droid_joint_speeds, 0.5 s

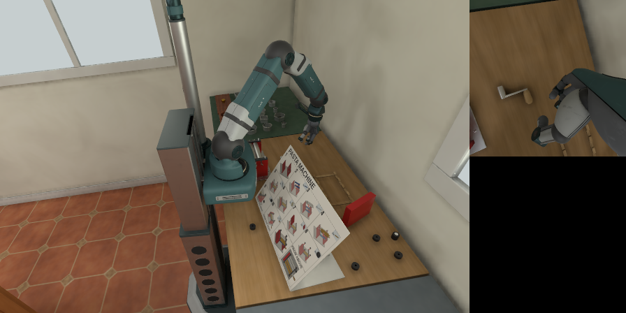R joints -36 39 100 46 1, 413 278 121, -55 -39 -74, 61 42 -67, 24, tips 16 20 106, 16 74 107, 6 44 74. Torso joints 732. Base. Camera 89 -711 865, -1 78 -62, 100 -5 -8

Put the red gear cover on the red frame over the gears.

[0.33, -0.17, 0.24, -0.38, 0.31, 0.75, 0.000, 0.000, 0.000, 0.000, 0.000, 0.000, 0.000, 0.000, 0.000, 0.000, 0.000, 0.000, 0.000]
